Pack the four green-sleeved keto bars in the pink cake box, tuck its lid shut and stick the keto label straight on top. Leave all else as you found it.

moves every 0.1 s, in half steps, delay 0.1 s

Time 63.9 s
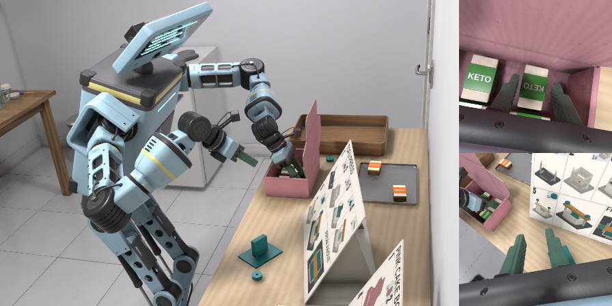C527 R496682594562571533549499413030e402683548 L537735668551585485471500404049e502666749

R593532585489448509500 L503384520507516504481e494428533
R594534587488448510500 L505384535513528507500
R594532584488448510500 L507386548517540508500
R585530576489452509500 L506390555520546508500
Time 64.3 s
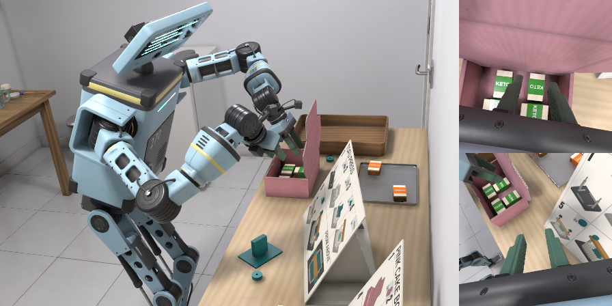C527 R516689613540579547579497438030e433686562 L537710673547587483459504409032e501650757

R574526565490460507500 L507390556521546509500
R556518548493470504500 L507388554521546509500
R540512530494480503500 L508392555520546511500
R522508512496490502500 L519412567520546511500
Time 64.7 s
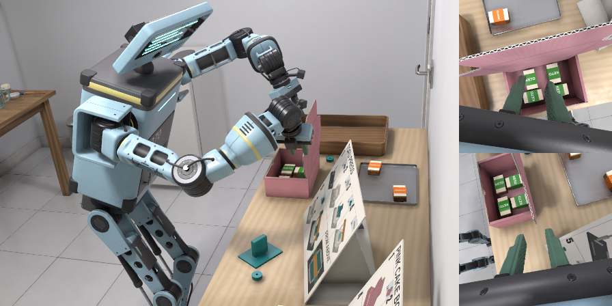C527 R532695628518584551594500467030e454680581 L538686685534592482430512430030e497640767

L532434580521546509500
L549464594521546509500
L561484602520548511500
L563498602519548512500
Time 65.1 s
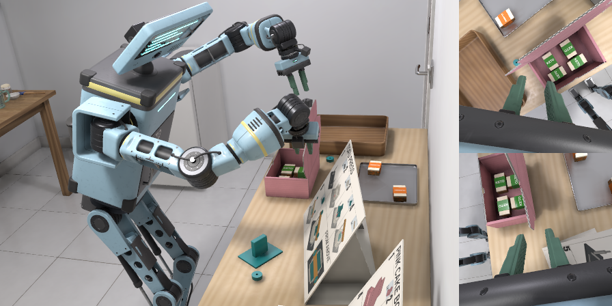C527 R534696629515585550596500471030e456678584 L544670702521597486409514461030e494636773

L560506588520546511500
R500500500 L541532536521546509500
L521558481521546509500
L509570450520542508500
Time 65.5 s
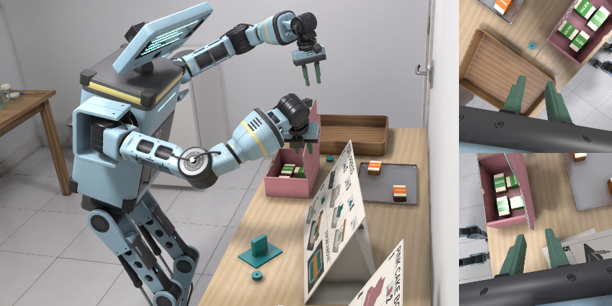C527 R534696630515585550596500471030e456678584 L556673719509599494400508496030e496639770

L504566446517536508500
L500550459513528507500
L501534473509520503500
L500518486
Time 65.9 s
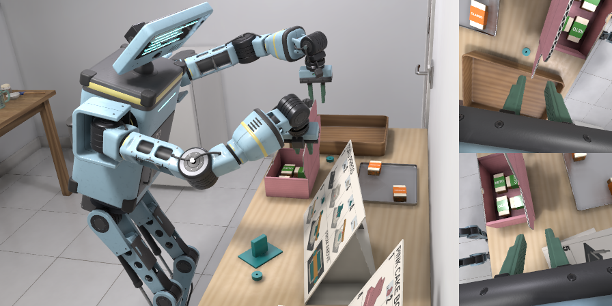C527 R534696629515585550596500471030e456678584 L557686708502600505403501524030e500644756

hold
L500500500500500500500
hold
hold
R496520510 L499520499
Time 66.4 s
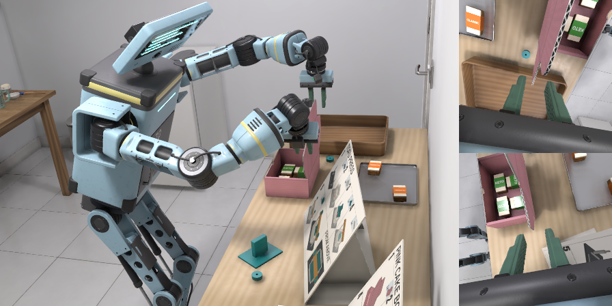C527 R534696629515585550596500471030e456678584 L557688707502600507404500529030e500645754

R495538520 L499540499e502512507
R498550526 L500552500500502500500e503516508
R502546527 L501550501
R503544525 L500546503
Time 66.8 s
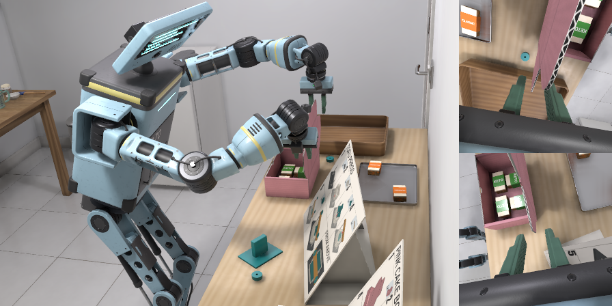C527 R534702633516585550596500471030e456682585 L557695706502600507404500529030e500647755

R505530521 L500532503
R502520513 L499520501
L500508500
hold
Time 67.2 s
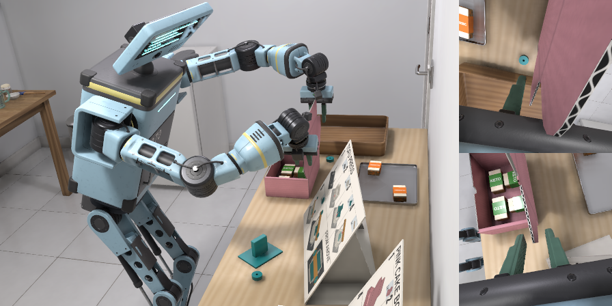C527 R534710637515585550596500471030e456686587 L557703707502600507404500529030e501651756

R500500500500500500470 L500498500500500500470
L500500500
hold
hold
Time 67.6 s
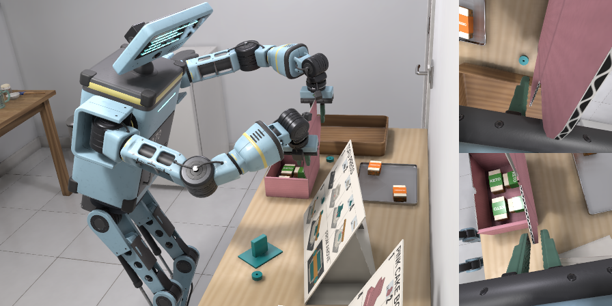C527 R534710637515585550596500471010e456686587 L557703707502600507404500529013e501651756

hold
hold
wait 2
R496500502501508499500 L497500500500490500500
R489500503500518497500 L493500502499480499500
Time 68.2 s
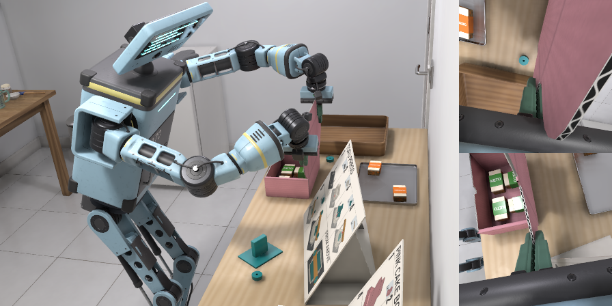C527 R534710638516585550595500470002e455686586 L557703707502600507404500529002e501651757

R482500508500530494500 L489500503498470496500
R479500510501540493500 L483500503497460494500
R475502515501546493500 L480500503496454496500
R475502518501548493500 L482502502494450494500
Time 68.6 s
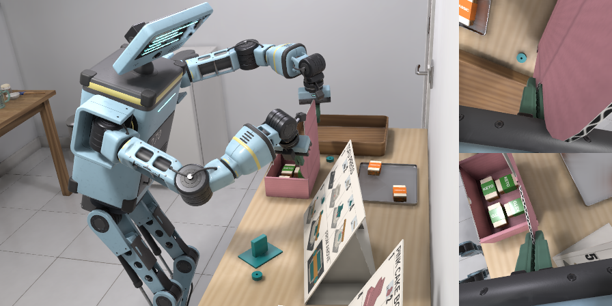C527 R531710639531584543585496447002e449692580 L555703707504600506400504503002e500650761

R475504520504550493500 L482502499494448494500
R476504522504550493500 L480502498494448494500
R478506523503550491500 L479502496491448495500
R479510527503550489500 L477504498490448490500
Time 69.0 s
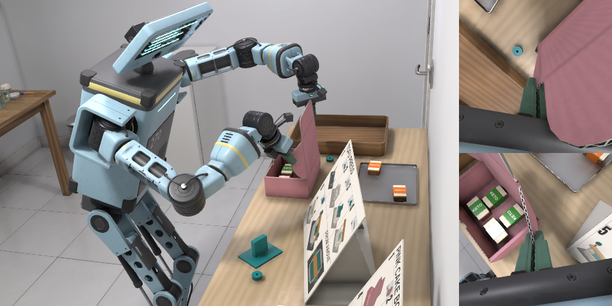C527 R525710643551581528558492419002e446696578 L550704707507600504407508465002e499650766

R481510529504550487500 L477504495488448489500e491492530
R482512530504548487500e508536541 L479504493487448490500e492492526
R488512530507548487500 L479504493486450492500e492496526
R489516531507548487500e518522548 L480508492486450492500
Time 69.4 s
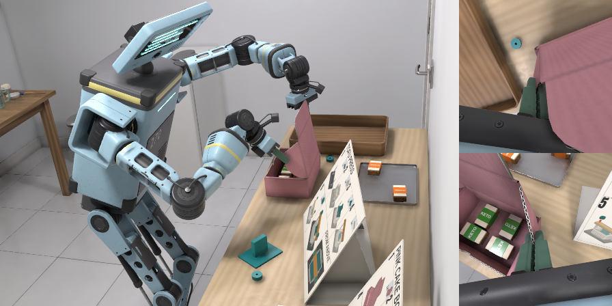C527 R522711648565575509526490404002e446701583 L546704707513599500425510435002e498649771

R489514531507546484500e524498536 L480506492483452489500
R489516529508542483500e529480528 L479508491481456488500
R489520529508540480500e541444517 L477510492480460486500
R491522527508536477500e551414519 L477512492478462482500
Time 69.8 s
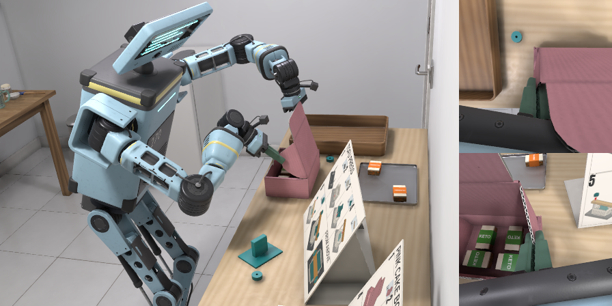C527 R519714653574566487488494401002e451702592 L542706706522597495454506411002e496649777

R492524523506530476500e550408526 L477512492478468482500
R493524519505524477500e543418536 L477514495481476482500
R492526512499510477500e533424535 L479518499485488481500
R490528504492498479500e529420533 L482518502491500478500
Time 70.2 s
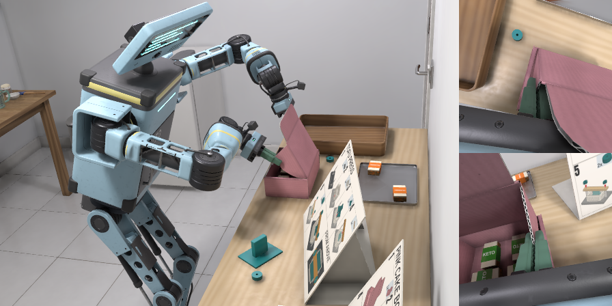C527 R517718658581550471464504407002e461684597 L537709705539592488477497403002e493651784

R490528499488492480500e525422540 L483518503497506477500
R491526497488492483500e520432546 L484518502498510479500
R494522497490492488500e514450544 L489516500498508484500
R497518497491494492500e511468535 L492512500500506492514
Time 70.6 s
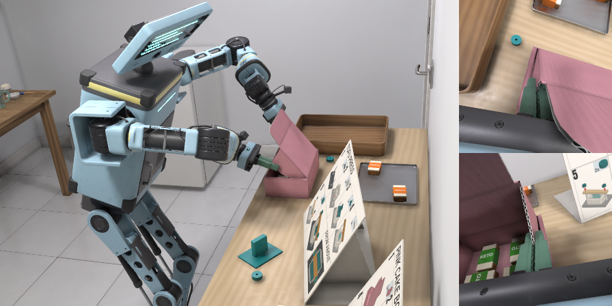C527 R515723658591531471468504405002e468666608 L534714707557580483474498403002e491656791

R500512497e506484520 L494506497500506497500
hold
hold
L499496501501500501500
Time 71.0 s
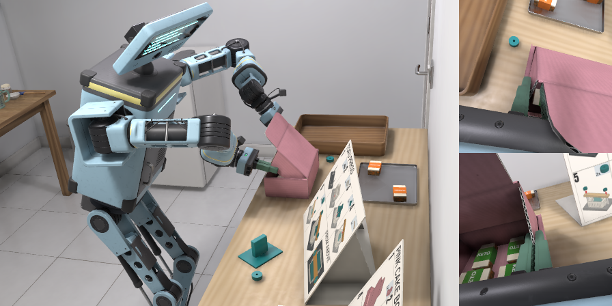C527 R514724658592527471470502405002e468664611 L533715706559578481472498404016e490657791

L486480506
L468458511
L442446514504510501500
L424444516510522504500e473462532
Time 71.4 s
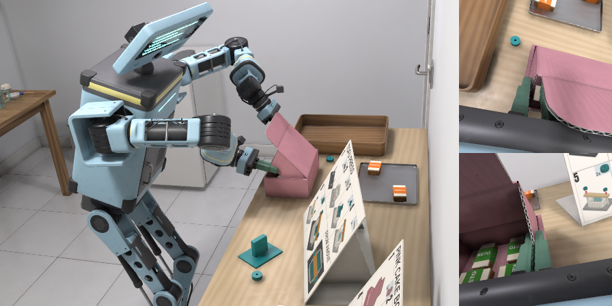C527 R514724658592527471470502405002e468664611 L529710708559579482472499404016e489655793

R503504497500500503500 L431444509517534508500
L452444498523546511500
L476446491524552512500
L494446483524554512540
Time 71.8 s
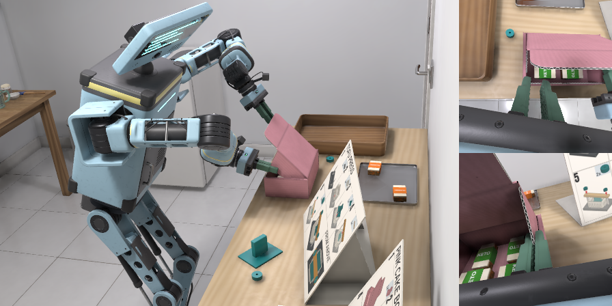C527 R514724658592527472470501405002e468664611 L515698709550584477449508414016e484646798

L504450479524554512540
L508456477524554512540
L516466471524554509527
L525480463524554509500e527474440
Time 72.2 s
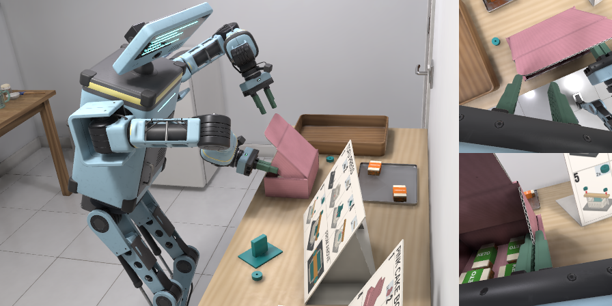C527 R514724658592527472470501405002e468664611 L515685705530592477415515449055e487639791

L533494454526552511500e532480428
L538504451526552511500
L543512449524554512500
L544506451521554509500
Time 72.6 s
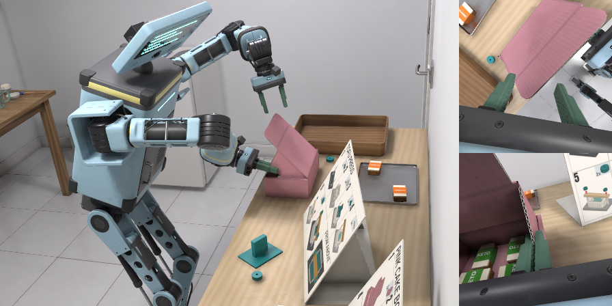C527 R514724658592527472470501405002e468664611 L522684694514598486401512490060e494637773

L539508457520548508500
L532510461520542508500
L519524474514528508500
L505536489509516508507
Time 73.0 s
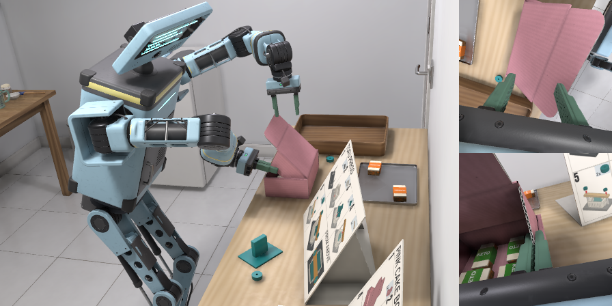C527 R514724658592527472470501405002e468664611 L529686685503600497403504525060e498639756

L490536502503506503500
L476530508500502497512
L472528509497500494500
L475532506
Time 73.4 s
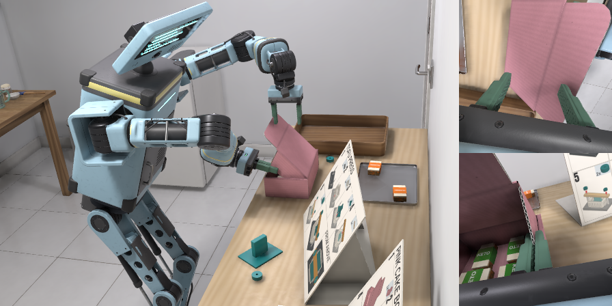C527 R514724658592527472470501405002e468664611 L526694685502600500405502530072e499642758

L479538505498500496500
R504500498 L485542505
L492544503501500501500
L500544500503500506503e505518491
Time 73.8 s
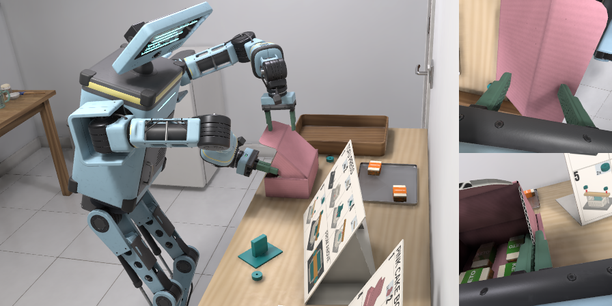C527 R514725658592527472470501404002e468664611 L523700686504600498405505529072e499644761

L510540498502500507500e505516489
L514540497
L521536495498500496500
L522530494497500489500
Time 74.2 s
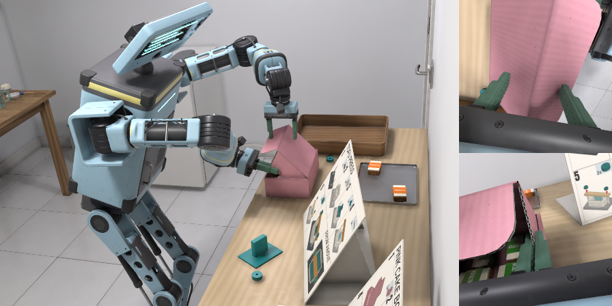C527 R515725658592527472470501404002e468664611 L524708686500600500404500529075e500648759

L521522495497500486500
L515516495495500485500
L511510497495500487500
L507508498496500490475
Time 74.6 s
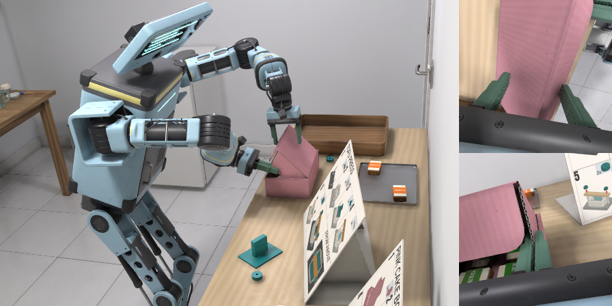C527 R515724658592528472470501405002e468664610 L528712685509600497405510529075e500649759

hold
L503504500498500496500
hold
L501500499
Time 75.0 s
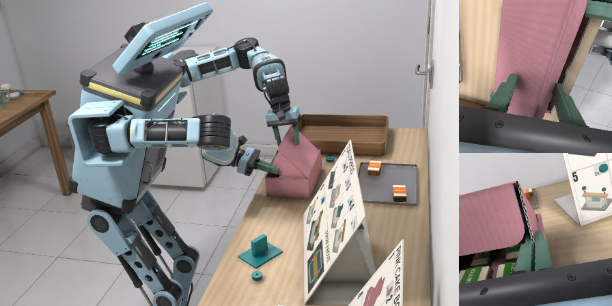C527 R515724658591528470469500405002e468664611 L528713685513599496405513529052e500649760

hold
hold
R497500503501498499512
hold
hold
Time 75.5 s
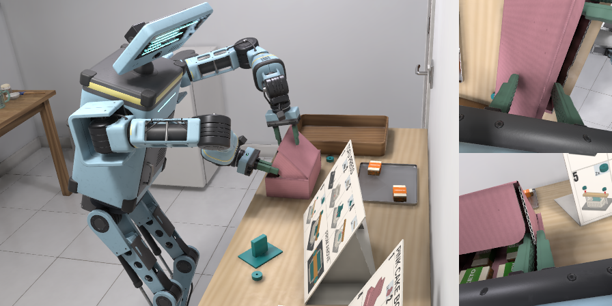C527 R515724658591528471469501405014e468664611 L528713685513599496405514529051e500649760

hold
R486496503e502490510
R456488514e505470530
R431478512502500504500e504448537
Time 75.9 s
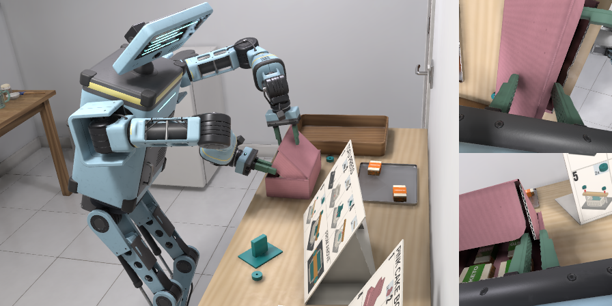C527 R510723660592528472470501405014e469661614 L528713685513599496405514529051e500649760

R416468495505500513500e496428524
R422464472505502521500e490428479 L499508501497500492500
R434464454506502528500e479440438 L492520503494500478500
R448470448508500530500e470450422 L492528503491502469490
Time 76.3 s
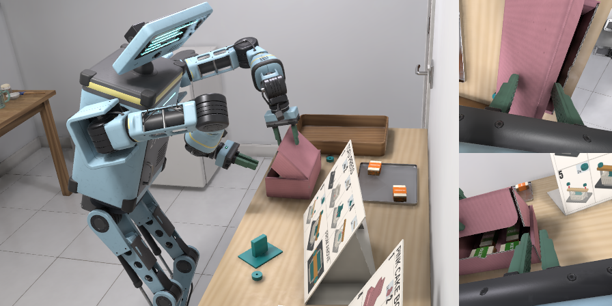C527 R494716655587542473470501405014e466647610 L528714685521598494407522529051e500649762

R461476457508500524500 L493528502489502471490
R475486474505500515500 L494528500491500475490
R490494488 L490528502492500476496
L492528503492500479500
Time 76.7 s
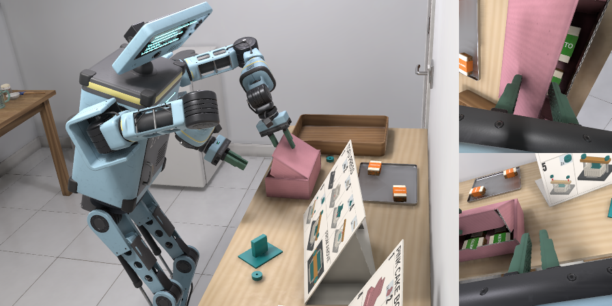C527 R488712648581553475471500404014e462641599 L526719686542590487414544527040e499651766

L490526502492500482500e500512506
L493520502495500487500
hold
L497506500
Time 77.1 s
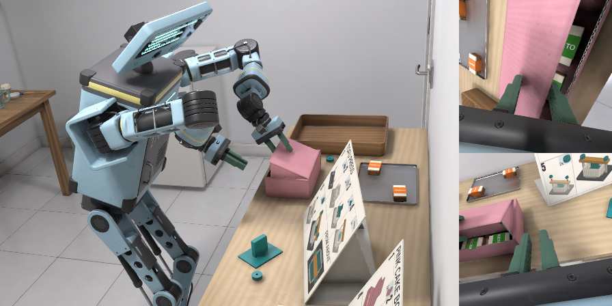C527 R488712648581553475470500404014e462641599 L525723686551584484419554525040e499653767

hold
hold
L490510502503502514504
L480516506509500528514
L479518508512500534500
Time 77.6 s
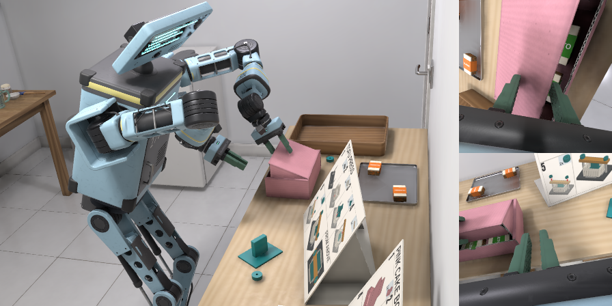C527 R488712648581552475470500404014e462641599 L523724686543589487415545527055e499653767

L482518508511500535509
L482518508511500535500
L482516508511500535505
L486518506511500529500
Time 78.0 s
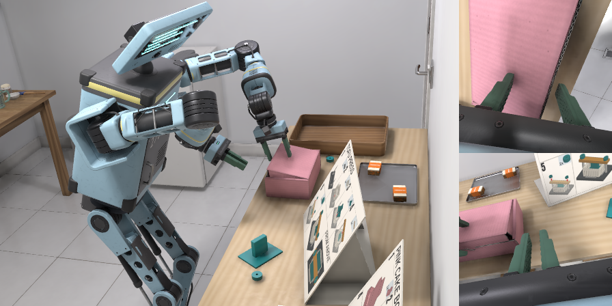C527 R488712648581553475470500404014e462641599 L520727688521597493407523529069e500653765

L492518503508500521500
L496518502503500511500
L497516500
L499512501
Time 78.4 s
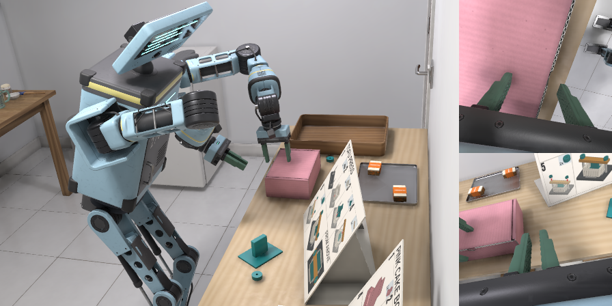C527 R488712648581553475470500404014e462641599 L518731688509600497405509530070e501656763

hold
hold
R511498488494492503522 L500482500
R523496473486482503500 L500458503500498503500e497472503
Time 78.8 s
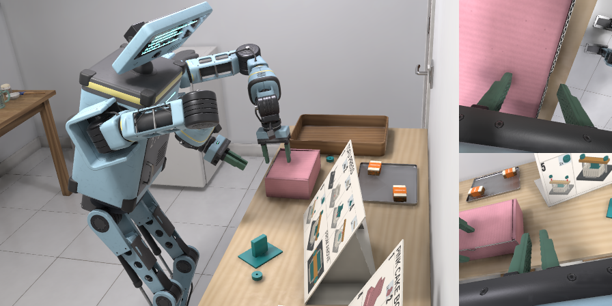C527 R489712647581553476473498404020e461640598 L518730688509600497405509530069e501656763

R533494460480472503500 L506444506492492500500
R540494449476466505500e452454440 L509450511483486500460
R545492444473460505500e439464422 L513462515472478501460
R548494441470456505500e428492401 L516474518462472502460
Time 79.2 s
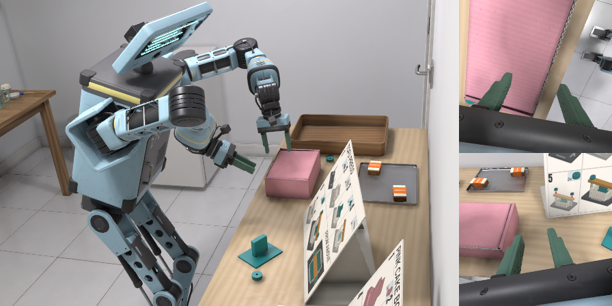C527 R496711638584552485493483402036e454633589 L519720690509599488403511522069e499651768

R545500435469456506500e422514399 L516484521460472504500
R541500431466460504500e421536400 L519480521459472502500
R532506428460466501500 L518482522459470502460
R524514426458474501500 L518484522460470501460
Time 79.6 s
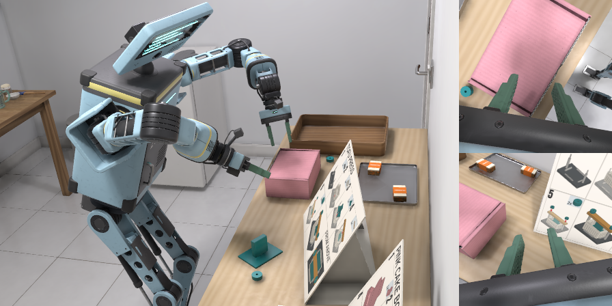C527 R506711623585553498523459412036e438635568 L523715694513591461401513496045e493655786

R518514434459480500500e421640411 L516486521466474501462
R511512439465484499500e415666419 L515486517470480502500
R508512428463486498500e415644444 L513488512473482502500
R502512419459482500500e423580465 L513488515473480502500
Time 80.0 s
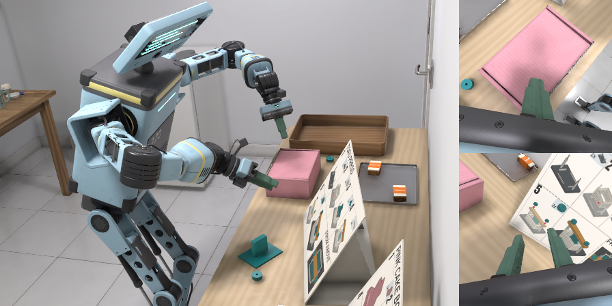C527 R510714607585552494536434434036e419664550 L527712699522578442404507473000e484661801

R495512410456478503500 L515484519472480501500
R476514397455474507500 L512490517477484501500
R460510385456472511500 L507490510483488500500
R453512389462476514500 L504496504489492500500
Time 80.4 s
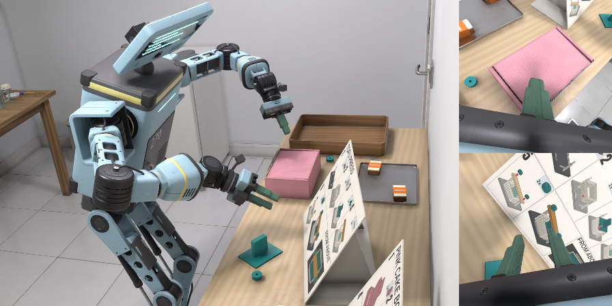C527 R506717588584554492548420463036e405666546 L530710702529568433408501462000e479663807

R458510405466480512500
R469506429473482511500e442490497 L501500501
R479504447482488508500
R488502472490494504500
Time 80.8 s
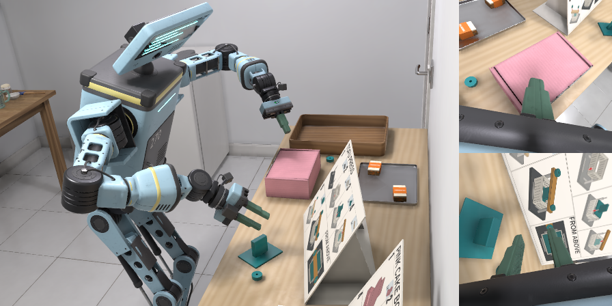C527 R498718568580559491559419491036e385663544 L530709703531566431409500459000e478664808

R494504489
hold
hold
hold
B498501491
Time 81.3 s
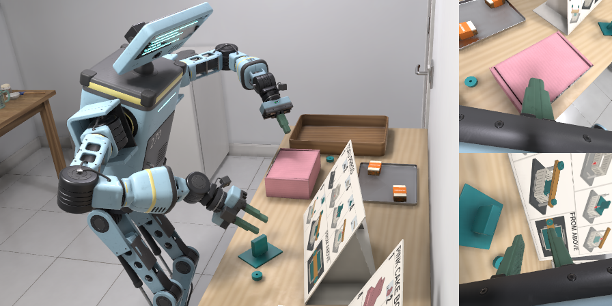C527 R497719567579560491560420492036e384664544 L530709703531566431409500459000e478664808

B494502475
B490503458
B487503449
B487503448
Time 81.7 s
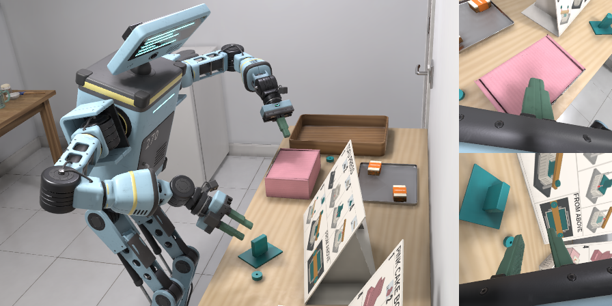C527 R483719559578560483559420487036e372664546 L528709692524566429405500468000e484664803

B490503457
R503500500 B494502474
hold
hold
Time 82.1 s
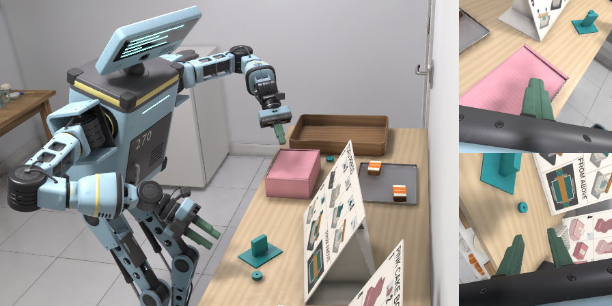C527 R464718552576560475557420481036e349664552 L523709679516566427402500478000e493664792

hold
hold
hold
R501500473
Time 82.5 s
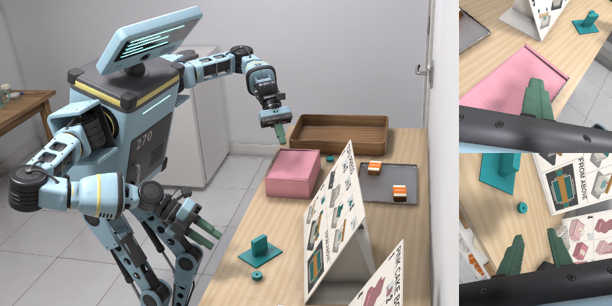C527 R465719552576560475557420481036e350664552 L524709679517566427402500478000e493664793

R500500442
R501498412500502500500
R500498392499502501500
R497500381500502503500
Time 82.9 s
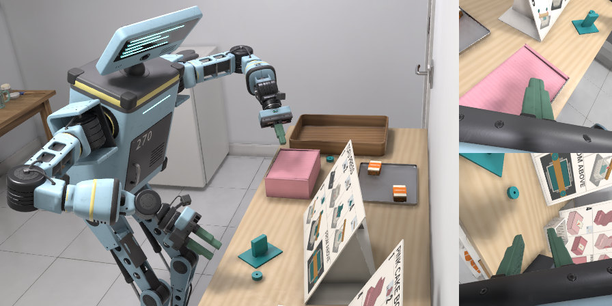C527 R465718538576560475557420480036e348664552 L524709679517566427402500478000e493664793

R491502376
R474506376499506499500
R453512378496508496500
R438516388496510493500
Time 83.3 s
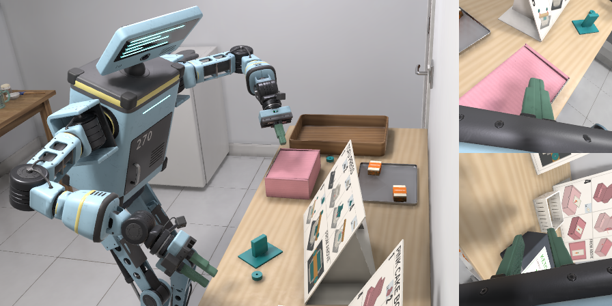C527 R459720508575560472557420479036e350663552 L524709679517566427402500478000e493664793

R434516404496510493500
R429512424496506496500
R427502455496496496500
R423492482497488494500
